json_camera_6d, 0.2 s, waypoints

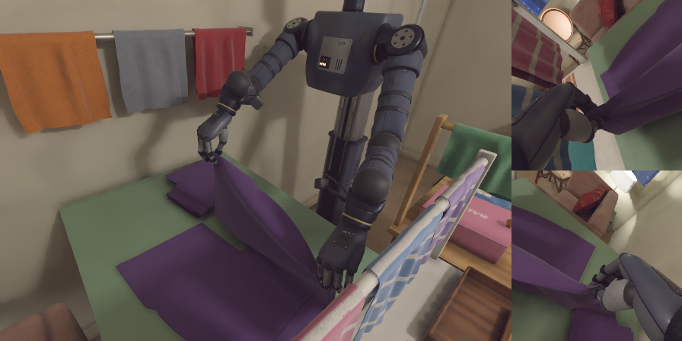R -115 -36 789, 1 83 55, -76 37 -54, 0, tips 11 49 120, 21 56 125, 2 59 126, -12 52 122, -28 53 109. L 162 235 583, 6 85 52, 68 -41 60, 0, tips 15 -46 121, 17 -60 125, 3 -57 125, -12 -52 122, -28 -54 109. Base. Camera 1441, 3 -85 -53
{"right": {"position": [-0.115, -0.036, 0.789], "rotation": [0.650, 0.412, -0.639, -0.760, 0.368, -0.536], "gripper": 0.000, "thumb": [0.011, 0.049, 0.120], "index": [0.021, 0.056, 0.125], "middle": [0.002, 0.059, 0.126], "ring": [-0.012, 0.052, 0.122], "little": [-0.028, 0.053, 0.109]}, "left": {"position": [0.162, 0.235, 0.583], "rotation": [-0.726, -0.316, 0.611, 0.685, -0.414, 0.599], "gripper": 0.000, "thumb": [0.015, -0.046, 0.121], "index": [0.017, -0.060, 0.125], "middle": [0.003, -0.057, 0.125], "ring": [-0.012, -0.052, 0.122], "little": [-0.028, -0.054, 0.109]}, "base": [0.000, 0.000, 0.000]}

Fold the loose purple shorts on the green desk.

{"right": {"position": [-0.111, -0.041, 0.798], "rotation": [0.643, 0.422, -0.639, -0.766, 0.368, -0.528], "gripper": 0.000, "thumb": [0.020, 0.073, 0.106], "index": [0.020, 0.038, 0.117], "middle": [0.004, 0.047, 0.120], "ring": [-0.012, 0.052, 0.122], "little": [-0.027, 0.053, 0.109]}, "left": {"position": [0.163, 0.231, 0.589], "rotation": [-0.719, -0.320, 0.617, 0.692, -0.410, 0.594], "gripper": 0.000, "thumb": [0.020, -0.072, 0.106], "index": [0.020, -0.038, 0.116], "middle": [0.004, -0.047, 0.120], "ring": [-0.012, -0.052, 0.122], "little": [-0.028, -0.054, 0.109]}, "base": [0.008, 0.000, 0.008]}
